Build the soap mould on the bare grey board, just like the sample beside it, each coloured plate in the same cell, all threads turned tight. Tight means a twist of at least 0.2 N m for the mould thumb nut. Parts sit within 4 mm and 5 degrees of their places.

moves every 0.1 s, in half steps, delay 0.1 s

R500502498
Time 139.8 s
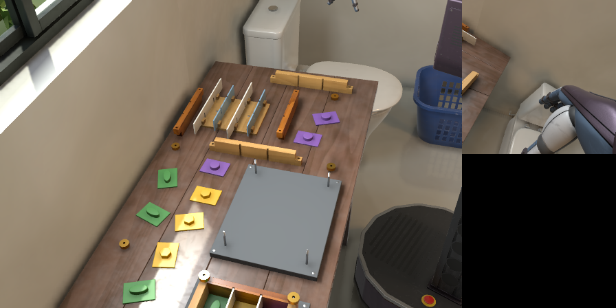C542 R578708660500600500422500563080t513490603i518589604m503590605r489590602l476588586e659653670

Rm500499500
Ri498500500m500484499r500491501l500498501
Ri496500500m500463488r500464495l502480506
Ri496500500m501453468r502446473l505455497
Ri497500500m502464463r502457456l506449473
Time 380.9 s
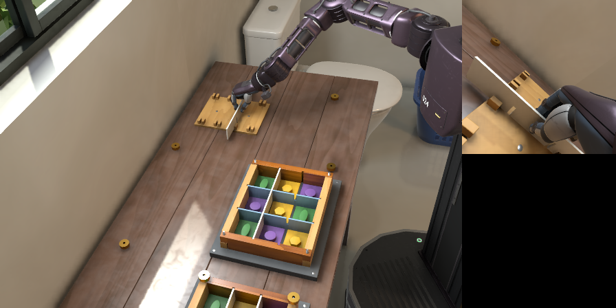C542 R490759593487599504406486531000t513535604i519545605m505545606r492534550l483533545e567687617

R500472498e508480508
R500446498t506539473r500501498l500501499e513472514
R502422499e523466516
R502404499e526466519
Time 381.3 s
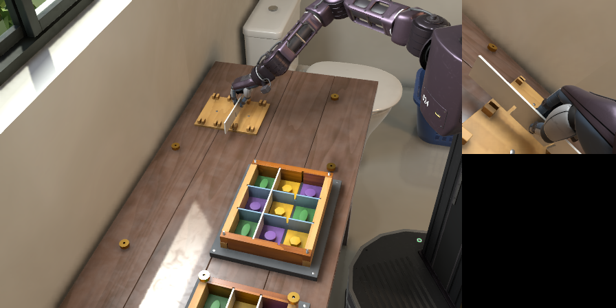C542 R489752593487599504406486531000t513535604i519545605m505545606r492534548l482533544e568684618

R502396499e525466516
R502410499
R500436498
R500480498
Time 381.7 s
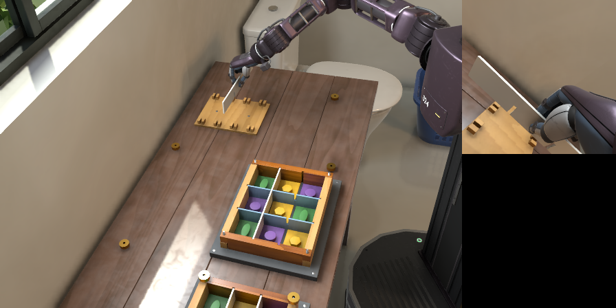C542 R490733593487599504406486531000t513535604i519545605m505545606r492535548l482534543e572678621

R500524498
R500542498
R500530498
hold
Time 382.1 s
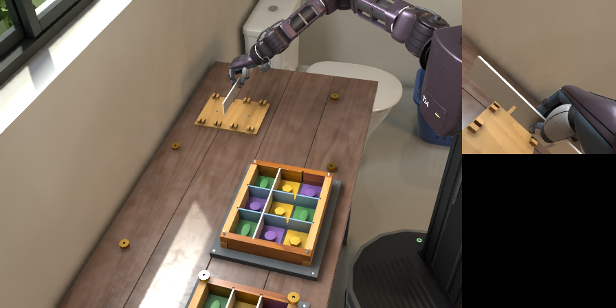C542 R489736593487599504406487531000t513535604i519545605m505545606r492535548l482534543e572679621

hold
hold
B500503497
B498511488
B496523474
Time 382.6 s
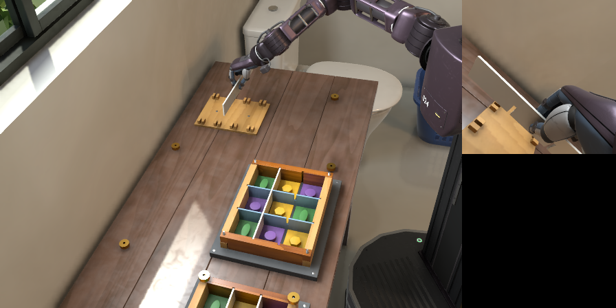C542 R490736593487599504406486531000t513535604i519545605m505545606r492535548l482534543e572679621

B495537460
B494548448
B493557438
B493563431
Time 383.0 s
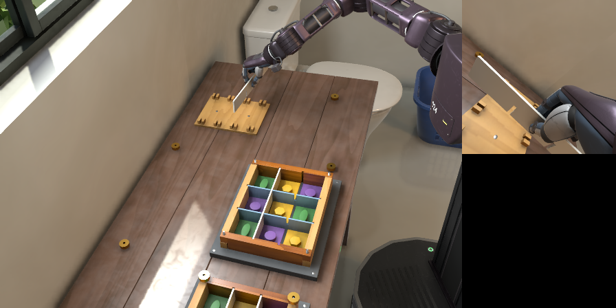C542 R505736595488599506411486543000t513535604i519545605m505545606r492535548l482534543e594679611

B493565429
B493566428
B493564430
B493560433
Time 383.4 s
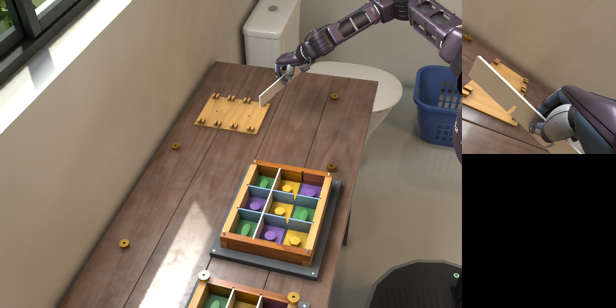C542 R528736596489599508420486558000t513535604i519545605m505545606r492535548l482534543e614679598

B494553441
B495543453
B495533465
B497519478
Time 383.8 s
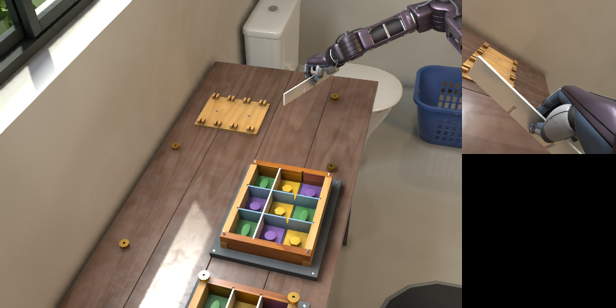C542 R549736592490599510431486571000t513535604i519545605m505545606r492535548l482534543e634679579

Rt506538474i496479488r500501499l500501499
hold
hold
hold
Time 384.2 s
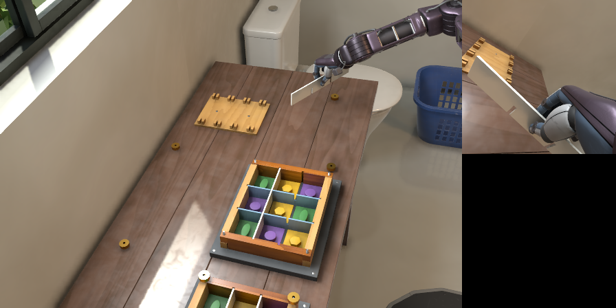C542 R553736592491599510434486574000t513535604i519545605m505545606r492535547l482535543e638679575

hold
hold
hold
hold
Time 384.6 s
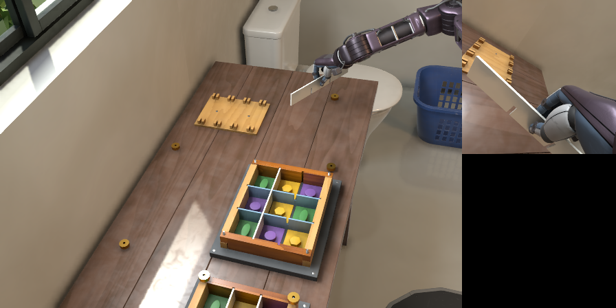C542 R553736591491599510434486574000t513535604i520545605m505545606r492536547l482535543e638679575

R501478496
R499456489
R489448460499494498500
R481462427495490495500
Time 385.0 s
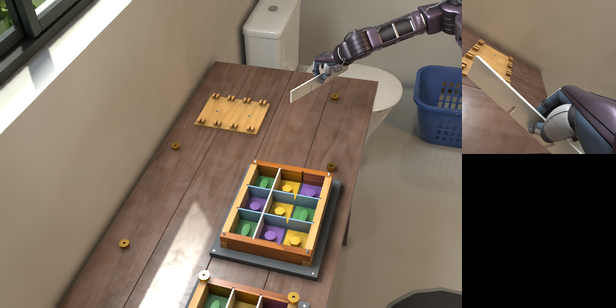C542 R553732591491599510434486574000t513535604i520545605m505545606r492536547l482535543e639678575

R471482400493486494500
R468502389493486494500e451478490
R467512385494484492500e440476485
R467512385494484492500
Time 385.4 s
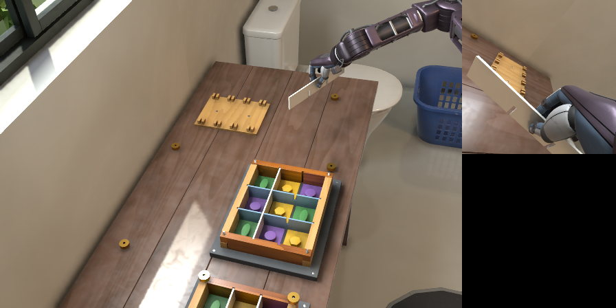C542 R548727574493600506428491568000t513535604i520545605m505545606r492536547l482535543e632675574

R467512383494484492500
R469512385493484494500
R469512383494484492500e424486467
R467510385496484493500e421482460
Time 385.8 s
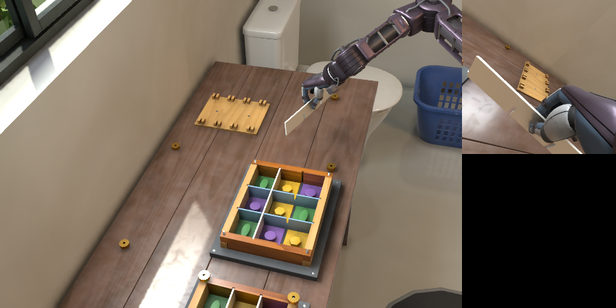C542 R541730551498600501420498560000t513535604i520545605m505545606r492536547l482535543e618672570

R467512383496484493500e422486456
R469512383496484493500e424492450
R469512385494486492500e425490445
R469510385494484492500e427476435
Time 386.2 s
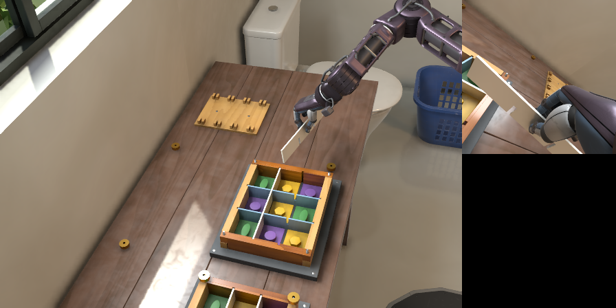C542 R534732529503600498414504551000t513535604i520545605m505545606r492536547l482535543e602670561

R469512385496484493500e429476427
R467510383496484493500e432486424
R467510383496486493500e438502425
R469512385496484493500e443506422
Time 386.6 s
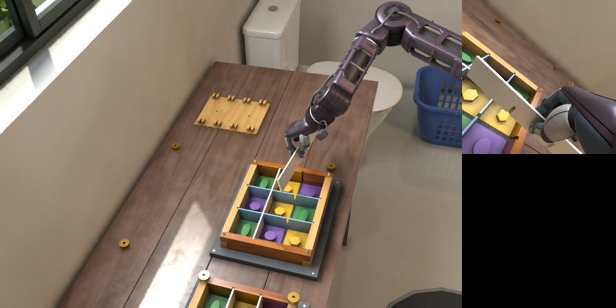C542 R528734506510599496410511542000t513535604i520545605m505545606r492536547l482535543e587668547

R471516392496484493500e449510422
R474518403498486493500
R482526432499492496500
R489530460499496498500
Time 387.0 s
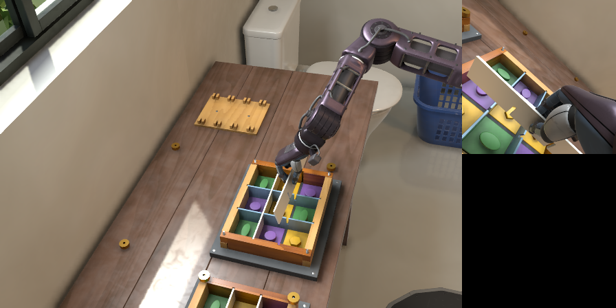C542 R521737483516599495406517531000t513535604i520545605m505545606r492536547l482535543e575672529

R498528483498498500500
R501520494
R502512499
R500508498
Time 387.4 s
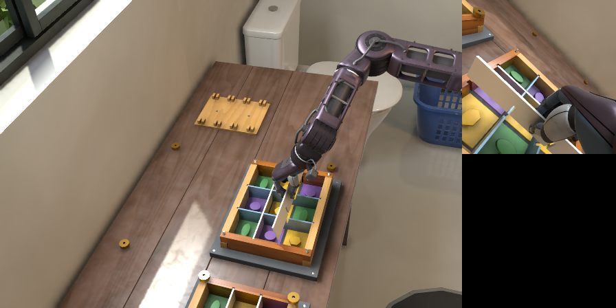C542 R520742479517598494406518530000t513535604i520545605m505545606r492536547l482535543e574675527

hold
hold
hold
R502508500502498500500
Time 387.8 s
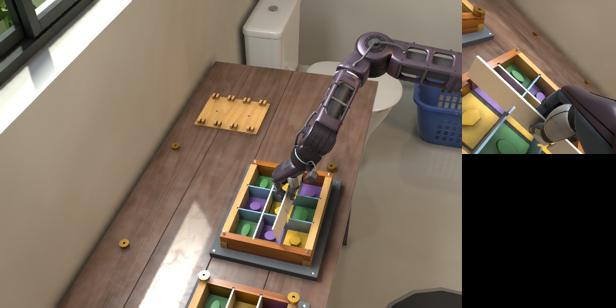C542 R520743479517598494406518530000t513535604i520545605m505545606r492536547l482535543e574675527

R500514500
R500516500502498500500
R500512498t505538474r500501500
R502510499
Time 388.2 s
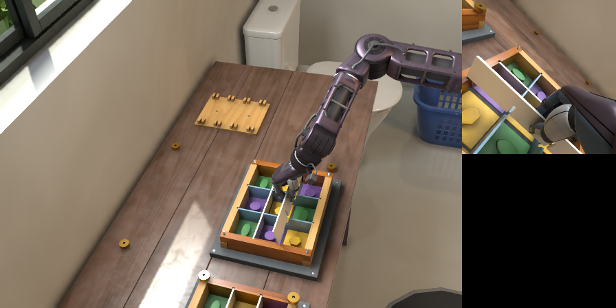C542 R520745480517598495406518529000t513535604i520545605m505545606r492536547l482535543e573677527

R502508499
R500506498
R498504500
R499504498501500502500
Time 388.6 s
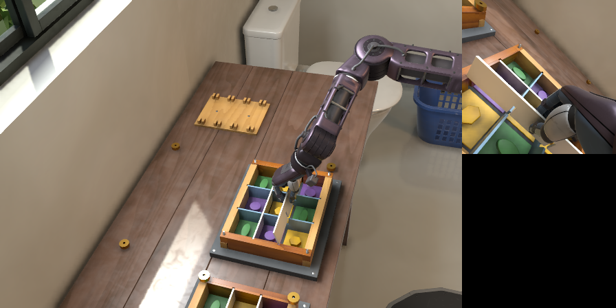C542 R520746480517598495406517529000t513535604i520545605m505545606r492536547l482535543e573677527

R500504498502500509500
R507504498508500518500
R511506497510500527500e502484500
R512506495510500533500
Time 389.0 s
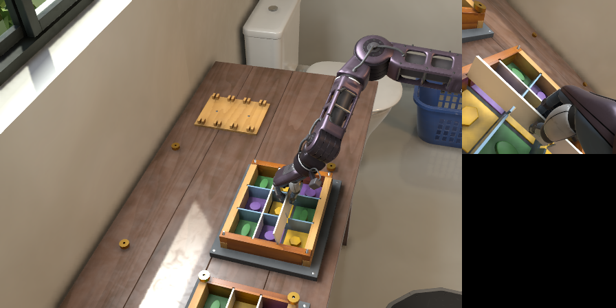C542 R520747480506600499404506529000t513535604i520545605m505545606r492536547l482535543e573677527

R512506493511500531500
R510504494507500522500
hold
hold
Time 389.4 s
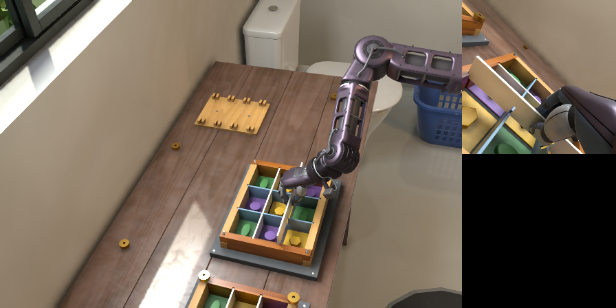C542 R521747479490599504405489529000t513535604i520545605m505545606r492536547l482535543e573677526

hold
hold
R502502499501500502500
R502502499501500504500
R504506499502500507500
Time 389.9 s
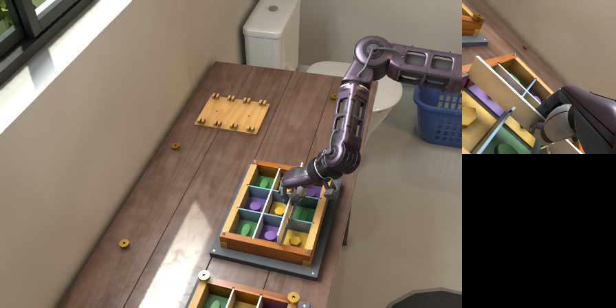C542 R521747479489599504405489529000t513535604i520545605m505545606r492536547l482535543e573677526

R504514499502500507500
R502526499
R500536498500500502500
R502540499
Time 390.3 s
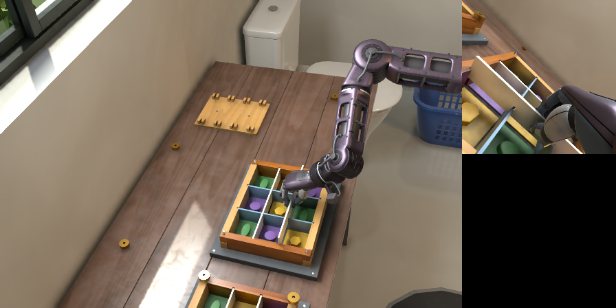C542 R521751479486599505405485529000t513535604i520545605m505545606r492536547l482535543e573680526

R502532499e496510491
R503524497e498504493
R501512496t505537475
hold
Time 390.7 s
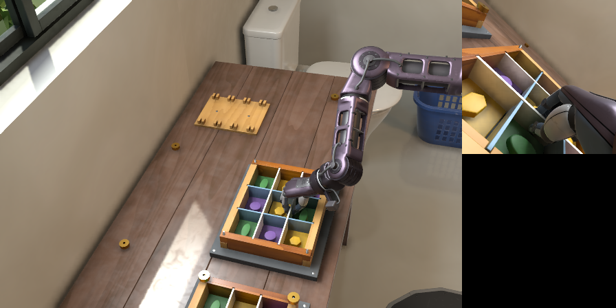C542 R521756479486599505405485529000t513535604i520545605m505545606r492536547l482535543e572684525

hold
Rt503530483i496484491m498483489
Rt501511496i499494498m499494497
Rt500499500i500501500m500501500
Rt500497500i500503500m500503500
Rt500496500i500505500m500504500
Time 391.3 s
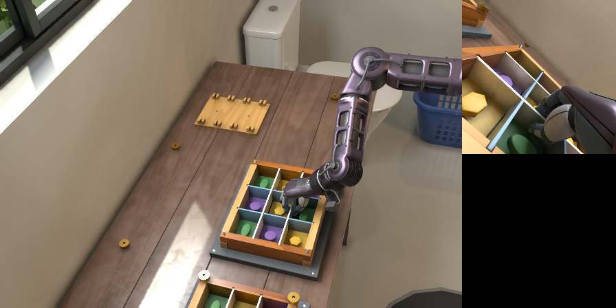C542 R521756479486599505405485529001t513533604i520547605m505546606r492536547l482535543e572684525

hold
Rt500497500i499502500m500503500
Ri499500500r500499501l501498502
R500498498r500498505l500499504
R500478498r500499504
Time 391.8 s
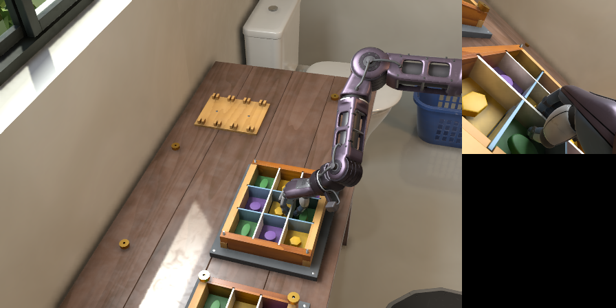C542 R521757479486599505405485529009t513529604i520550605m505550606r492536547l482534543e572684525

R502458499r500499506l500500502
R502464500l501499504
Rr500499504
R500500498l500500503
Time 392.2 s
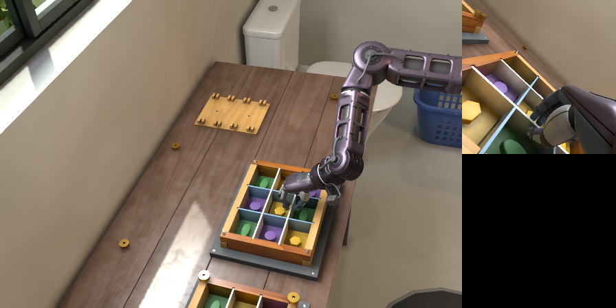C542 R521751479486599505405485529009t513529604i519550605m505551606r492534554l482533547e573680526

hold
hold
R505476505500496500500t500488500i500512500m500512499
R512454517500488500500t500485500i500515500m500515499e519450533
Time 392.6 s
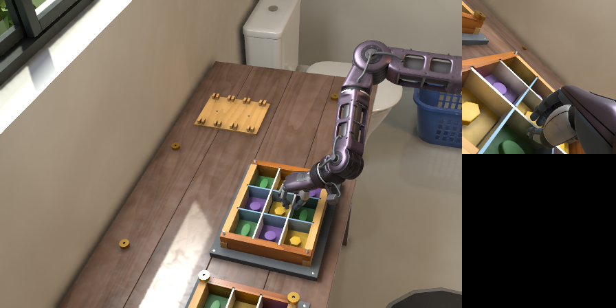C542 R522749480486599505405485528013t513526604i520552605m505553606r492534556l482533550e573679527

R531456549499470496500m500512500e543442576
R551480578499454494500e569452612
R563496596500444492500e591464625
R566504599500440490500
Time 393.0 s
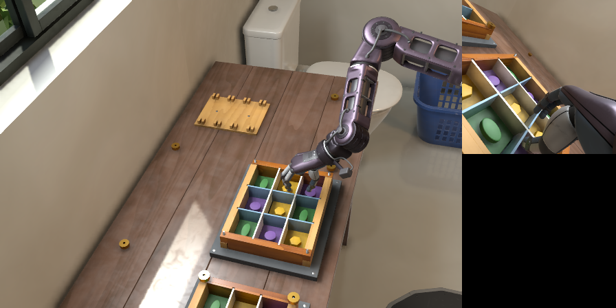C542 R530743493488599501401488501038t513514604i519565605m505565605r492534556l482533550e585671546

R565506594500440490500e611484608
R564506592500442490500e615490594
R561506587502444490500e599482566
R556508582504446493500e579458538
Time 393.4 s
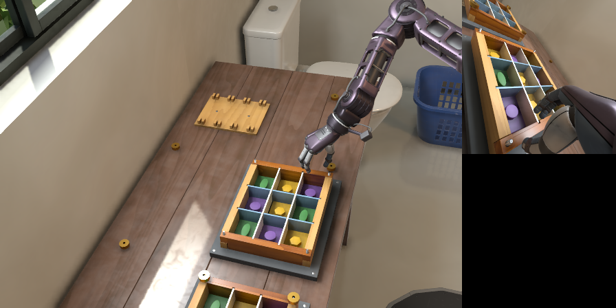C542 R542744509495600498406495467038t513514604i519565605m505565606r492534556l482533550e601670561

R547518569503454495500e548454514
R536534556503464497500e529480509
R529550548503470497500e525520516
R523558532503478497500e525550523
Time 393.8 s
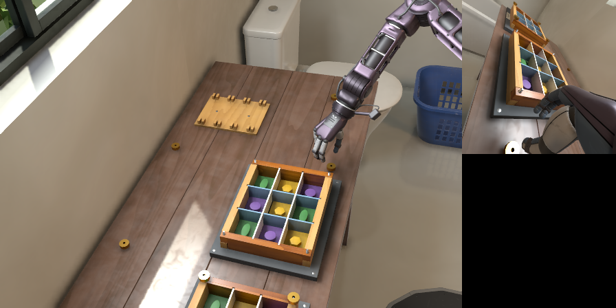C542 R552750524499600499421499439038t513514604i519565605m505565606r492534556l482533550e614667567

R515558516502486499500e518558519
R507542504
hold
hold
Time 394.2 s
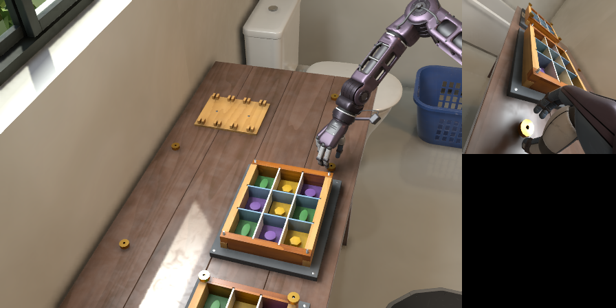C542 R553758527499600500425499434038t513514604i519565605m505565606r492534556l482533550e616675569

hold
hold
R503516497e505512503
R503528497e503524503
R503530497e503526503
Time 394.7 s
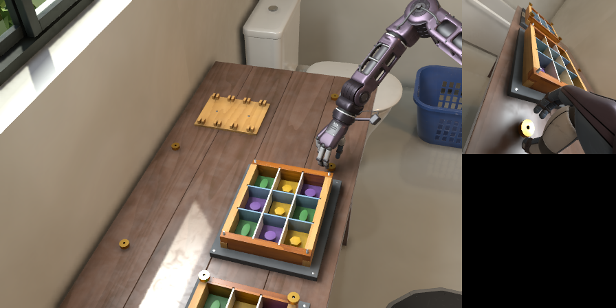C542 R554759527499600500425500434038t513514604i519565605m505565606r492534556l482533550e615676569

R500522498e505520503
R500512498500500500500
hold
hold
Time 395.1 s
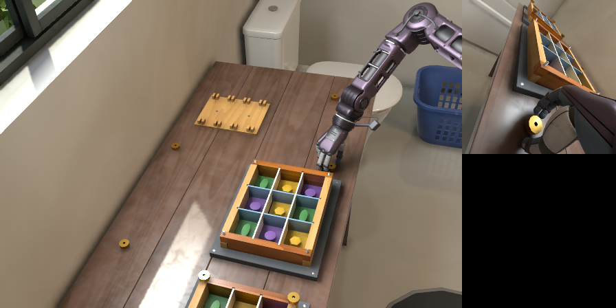C542 R554763527500600500425500434038t513514604i519565605m505565606r492534556l482533550e616681570

hold
Rt500505500i500495500m500495500
hold
Rt500505500i500495500m500494500
Rt500504500i500495500m500494500
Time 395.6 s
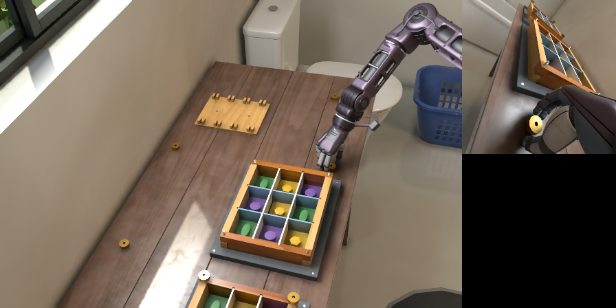C542 R554763527500600500425500434032t513517604i519561605m505561606r492534556l482533550e616681570

Rt500504500i500495500m500494500
Ri500495500m500494500
Rt500504500i500495500m500494500
Rt500499500i500495500m500499499
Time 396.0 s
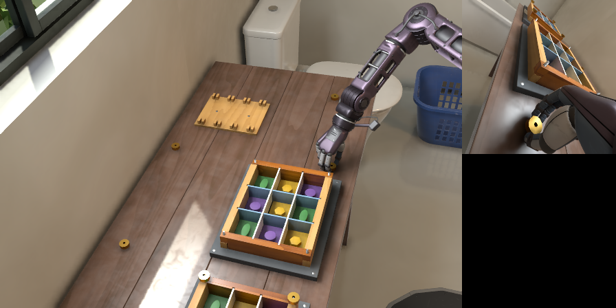C542 R554763527500600500425500434022t513521604i520556605m505555606r492534556l482533550e616681570

Rt500501500i500499500m500498499
Rt500509498i500498499m500495498r500500499l500500499
Rt501516496i499496498m500493497r500500497l500500498
Ri499495498l501500498
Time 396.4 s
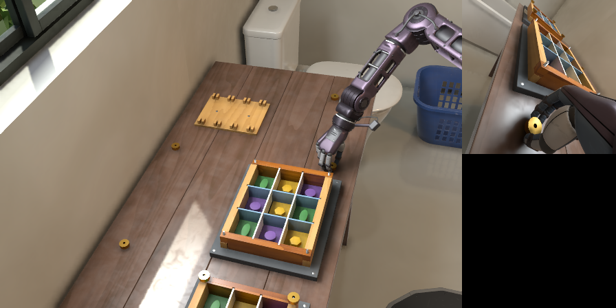C542 R554763527500600500425500434020t513521605i520554605m505553605r492534555l482533550e616681570

Ri499494498m499493497l501500498
Rr500500498l501501498
Rm499492497r500500498
Rt501514496i499493498r500500498l500500498
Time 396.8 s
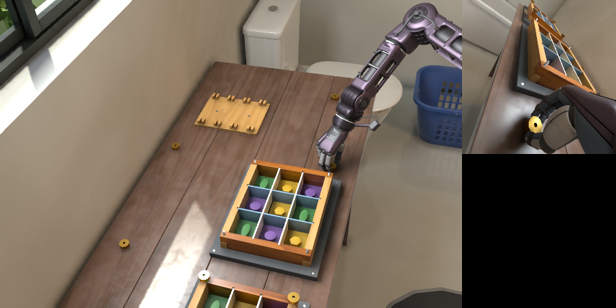C542 R554763527500600500425500434019t513522604i520554605m505553605r492534552l483534547e616681570

Rr500500498l500500498
R501498496t501515496r500500498
R501478496500498500500r500500498l500500498e515492506
R499456494500492500500e528496511
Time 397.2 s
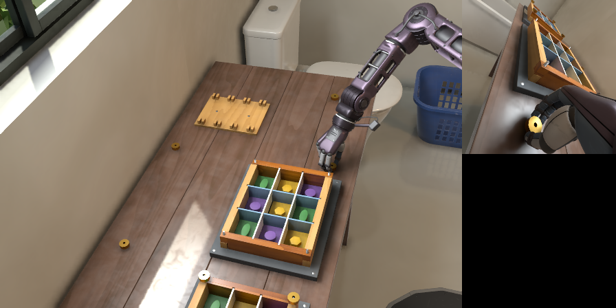C542 R554763527500600500425500434018t513522604i519554605m505552605r492534550l482534545e616680570

R498436483500476500500i499492498r499501498l500501499e526502511
R495428472500456500500t500513497i500494498m500494498l500501499e508502502
R492436465500444500500t500514496i499493498
R491452461500438500500t501516496m500493498r500501499l500501499
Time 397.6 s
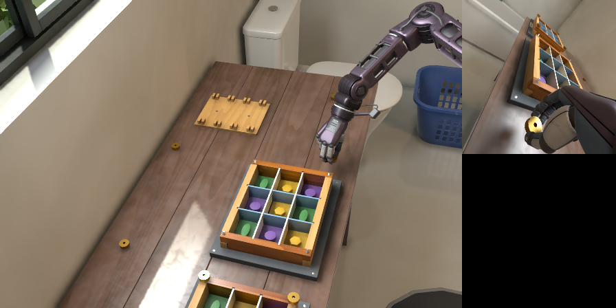C542 R553752524500600500436500423018t513522604i520554605m505552605r491534548l482534543e619681571

R493466461500438500500t501517495i499492498m500491497
R493478461500438500500t501518494i499491497m500491496r500501500
R493484461500438500500r500501500
R493490461500438500500e446498470
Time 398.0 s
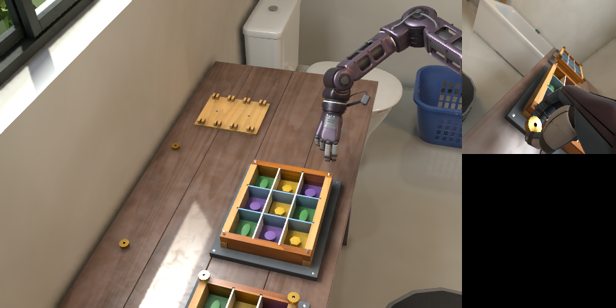C542 R551743516500600500479500402017t513523604i520553605m505552606r492535547l482535543e609683567

R493492461500438500500
R493494463500440500500
R492498465500444500500
R493502469500452500500t501515496i499493498m500493497
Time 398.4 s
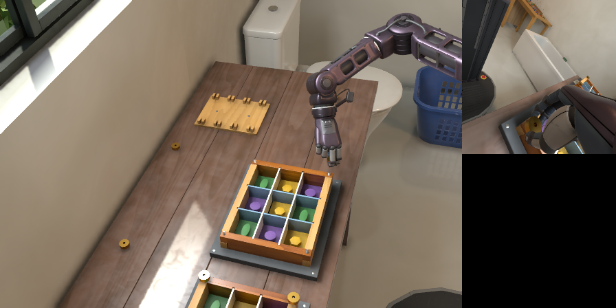C542 R550741509500600499521499402017t513522604i520553605m505552605r492536547l482535543e597684559

R497506477500464500500t501513497m500494498
R500510484500476500500i499494498e476488480
R500512492502488500500
R499512496
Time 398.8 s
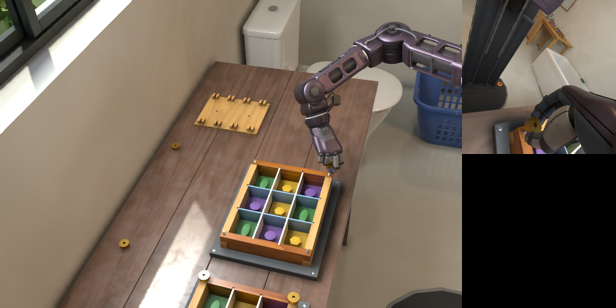C542 R549743505501600499542499409018t513522604i520553605m505552606r492536547l482535543e592684555

R501510496500498500500
R500506498
R500504498
hold
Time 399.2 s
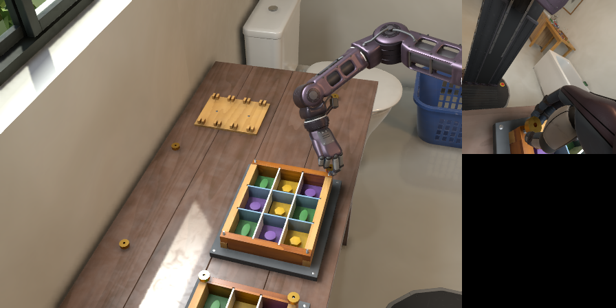C542 R549744505501600499544499410018t513522604i520554605m505552606r492536547l482535543e591685554

hold
hold
R499506498
R497512497
R499516498
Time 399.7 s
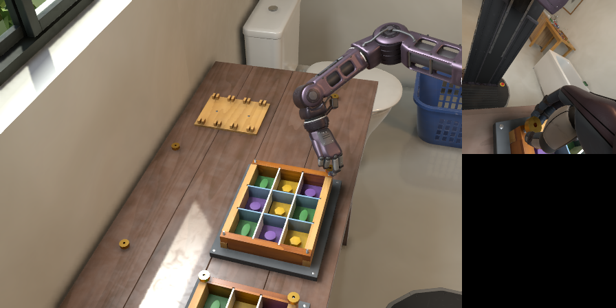C542 R549745505501600499544499410018t513522604i520554605m505552606r492536547l482535543e591685554

R500514498501504502500
R500510498501526502500
R499504498501552502500
R499502498500572500500t501514496e540480537
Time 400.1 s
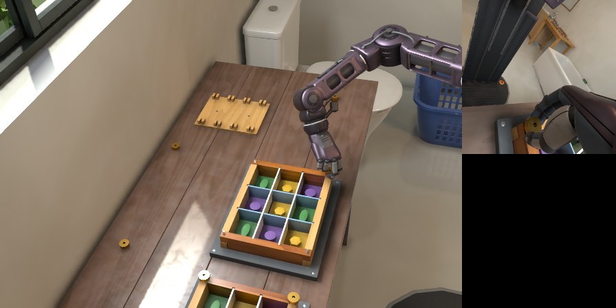C542 R548747505500600500538500408018t513522604i520553605m505552605r492536547l482535543e592686555

R499502498500578500500t501516495i499493498m500494497
R499504498500576500500t501518495i499492498m500493497
R499502498500572500500t501513496i499494498m500495498
R498502500500566500500e523460514
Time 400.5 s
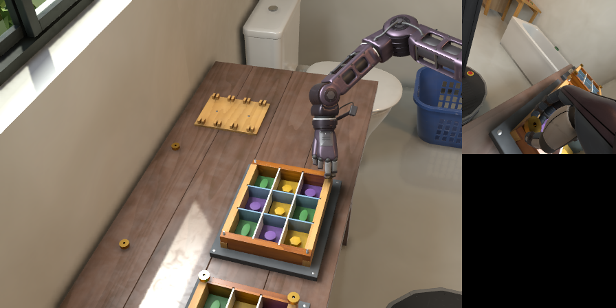C542 R548747505500600501489501401017t513522604i520553605m505552605r492536547l482535543e600683561

R498502500500560500500t501515496i499493498m500494498
R498502500500552500500t501513497i499494499m500495499
R500502500500548500500e508466500
R500504498498546500500e511486505
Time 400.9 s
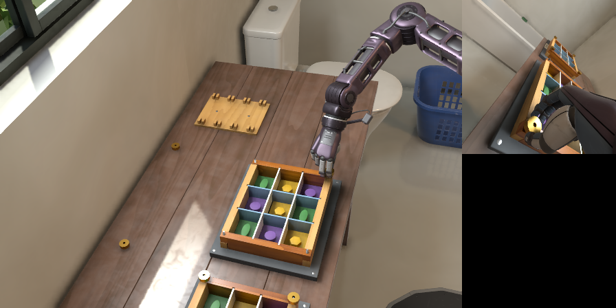C542 R548747505500600501450501413018t513522604i520553605m506552605r492536547l482535543e604675563

R500504498498544500500t501515496i498493498m499494498e516506510
R500504500500544500500t502518495i498493497m499493497e519522515
R498504500502540499500t503519494i498492497
R498502500500526500500
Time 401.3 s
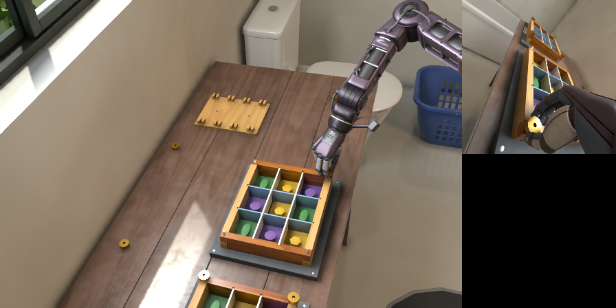C542 R548747505500600500427500432018t512522604i519553605m505552606r492536547l482535543e606676565

R499502498500512500500t502513496i499494498m500495498
Rt501515496i499493498
R499504498t501513496i500494498
Rt501514496
